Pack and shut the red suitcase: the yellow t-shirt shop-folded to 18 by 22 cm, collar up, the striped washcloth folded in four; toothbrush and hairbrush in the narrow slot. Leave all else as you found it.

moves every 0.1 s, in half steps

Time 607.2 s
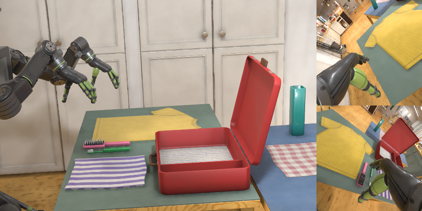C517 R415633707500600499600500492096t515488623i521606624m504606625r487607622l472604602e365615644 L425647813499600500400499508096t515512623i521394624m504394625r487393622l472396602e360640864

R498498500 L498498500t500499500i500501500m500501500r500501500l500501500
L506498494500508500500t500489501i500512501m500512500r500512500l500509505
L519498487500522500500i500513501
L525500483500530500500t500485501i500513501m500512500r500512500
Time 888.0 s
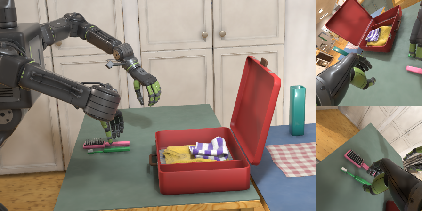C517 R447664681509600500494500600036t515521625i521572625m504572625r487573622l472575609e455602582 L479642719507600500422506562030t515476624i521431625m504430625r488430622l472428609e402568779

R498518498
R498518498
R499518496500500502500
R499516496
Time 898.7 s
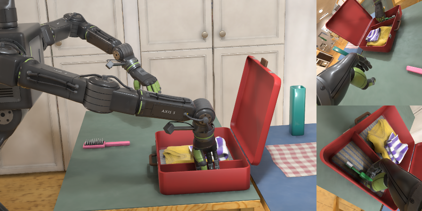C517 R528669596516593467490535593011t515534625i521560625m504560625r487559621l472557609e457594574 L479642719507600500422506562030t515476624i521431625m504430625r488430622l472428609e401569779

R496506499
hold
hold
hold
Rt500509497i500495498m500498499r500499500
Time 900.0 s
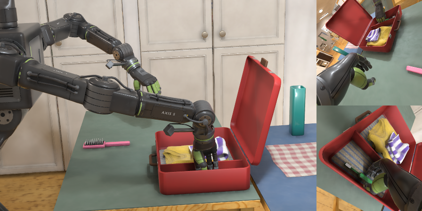C517 R528670596516593467490535593024t515527624i521567625m504567625r487567621l472569609e456594575 L479642719507600500422506562030t515476624i521431625m504430625r488430622l472428609e401569779

Rt500499500
hold
hold
R498484500t500498501
R498472500e503480493
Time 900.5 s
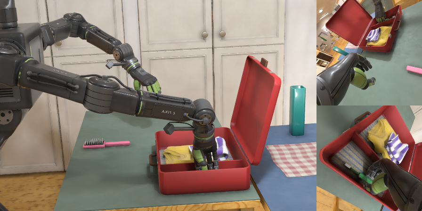C517 R528668596516593467490535593025t515527624i521567625m504567625r487567621l472569609e456594574 L479642719507600500422506562030t515476624i521431625m504430625r488430622l472428609e401569779

R496466499
R496466499
R496468499502502500500
R496466501t501500500
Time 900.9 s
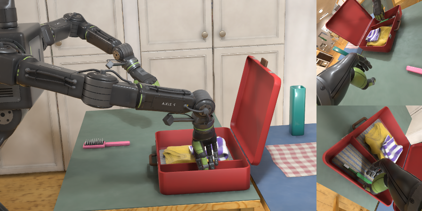C517 R528662596516593467491535593026t515526625i521567625m504567625r487567621l472569609e457589571 L479642719507600500422506562030t515476624i521431625m504430625r488430622l472428609e401569779

R494468501502500500500t500501500
R494468499502500500500
R494468501502500500500
R496468501502502500500
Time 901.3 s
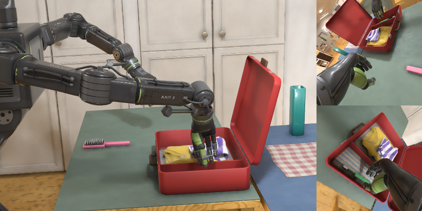C517 R527656597516593468491534594025t515527625i521567625m504567625r487567621l472569609e456586567 L479642719507600500422506562030t515476624i521431625m504430625r488430622l472428609e401569779

R496470501
R496468499502500500500
R494468499504500501500
R494470501
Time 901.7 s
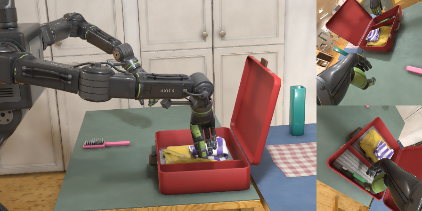C517 R527649597515594470491532594025t515527625i521567625m504567625r487567621l472569609e456583565 L479642719507600500422506562030t515476624i521431625m504430625r488430622l472428609e401569779

R496480501
hold
hold
hold
hold
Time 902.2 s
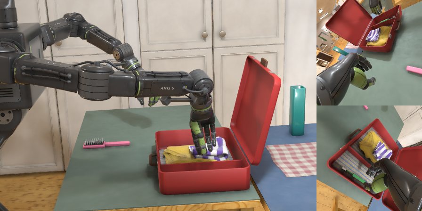C517 R526647597515594470491532594025t515527625i521567625m504567625r487567621l472569609e455582564 L479642719507600500422506562030t515476624i521431625m504430625r488430622l472428609e401569779

R479490516502500498500t500494500i500506500m500506500r500506500l500506500e493490482
R459482533504502501500t500491500i500509500m500508500r500509500l500509500e486486469
R452478538506502501500e486488469
R454478538506502501500i500504500e488490475
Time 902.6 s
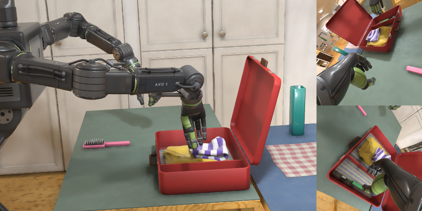C517 R519644604515595473492529595041t515519625i521575625m504574625r487575621l472577609e453580559 L479642719507600500422506562030t515476624i521431625m504430625r488430622l472428609e401568779

R454478540e490490480
R453480542504500503500e492494486
R451488544506500503500e494494489
R450494548508502501500
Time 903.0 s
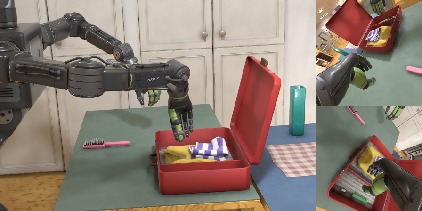C517 R509641614514596476492526596042t515518625i521575625m504575625r487576621l472578609e451578555 L479642719507600500422505562030t515476624i521431625m504430625r488430622l472428609e401568779

R450498549506502501500
R450498549506500501500
R449498551506500501500
R450498549506500501500
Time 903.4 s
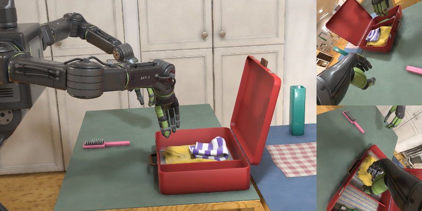C517 R498641626513597480493521597042t515518625i521575625m504575625r487576621l472578609e451578554 L479642719507600500422506562030t515476624i521431625m504430625r488430622l472428609e401569779

R450498549506500501500
R450498549506500501500e506494509
R449498551506500501500e508498514
R450498549506500501500e506502511
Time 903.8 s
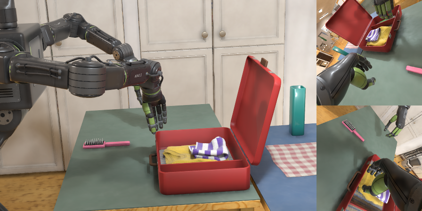C517 R487641637512598484493517598042t515518625i521575625m504575625r487576621l472578609e452578555 L479641719507600500422506562030t515476624i521431625m504430625r488430622l472428609e401569779

R450498549506500501500
R448500549506500501500
R450496549506500501500
R450500549506500501500
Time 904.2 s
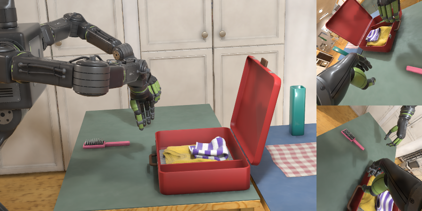C517 R478641647512598487493514599042t515518625i521575625m504575625r487576621l472578609e454578559 L479642719507600500422506562030t515476624i521431625m504430625r488430622l472428609e401569779

R454504550506502501500
R455508553
R457512553504500501500e515504538
R458512551506500501500
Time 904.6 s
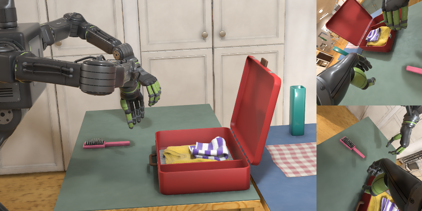C517 R468643659511599490493511599042t515518625i521575625m504575625r487576621l472578609e457580566 L479642719507600500422506562030t515476624i521431625m504430625r488430622l472428609e401568779

R456512551506500499500
R456512551506500499500
R458510551
R458510551504502501500
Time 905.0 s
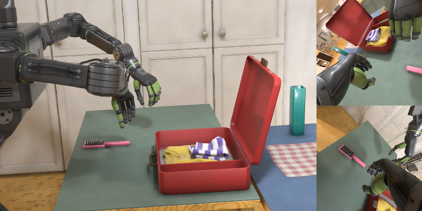C517 R458646673511599494494507600042t515518625i521575625m504575625r487576621l472578609e459583575 L479642719507600500422506562030t515476624i521431625m504430625r488430622l472428609e401568779

R458512551506502501500
R458512551506500499500
R458512551506500499500
R458514551
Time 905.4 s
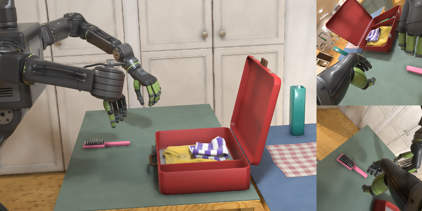C517 R450649683511599497494503600042t515518625i521575625m504575625r487576621l472578609e460589586 L479642719507600500422506562030t515476624i521431625m504430625r488430622l472428609e401568779

R465530546504500501500
R474546540504500501500
R479554537504500499500
R479550535e489536539
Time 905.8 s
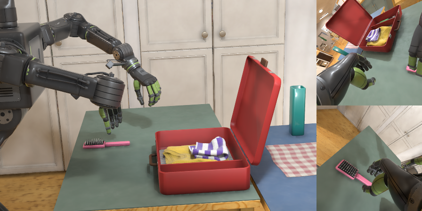C517 R444660694510599500494501600042t515518625i521575625m504575625r487576621l472578609e458597595 L479642719507600500422506562030t515476624i521431625m504430625r488430622l472428609e402568778

R486530520
R495508505
hold
hold
